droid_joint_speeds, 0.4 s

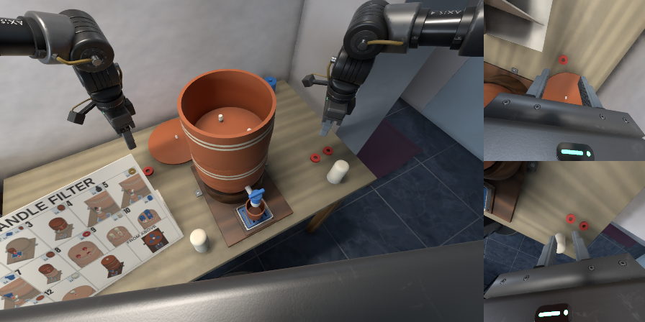R joints 97 38 -113 96 -72 4 -99, 540 -311 192, 0 0 -100, 91 -41 0, 30. L joints 103 20 -129 82 -65 18 -87, 576 265 190, -8 9 -99, 84 54 -2, 56. Torso joints 735. Base. Head -7 57. Camera 120 -9 718, 54 -7 -84, -13 -99 0

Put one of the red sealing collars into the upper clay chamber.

[0.00, 0.01, 0.00, 0.01, 0.00, 0.00, 0.00, 0.72, -0.54, -0.11, 0.08, -0.45, 0.09, -0.28, -0.14, 0.49, -0.002, 0.000, 0.000, 0.000, 0.00, 0.00]
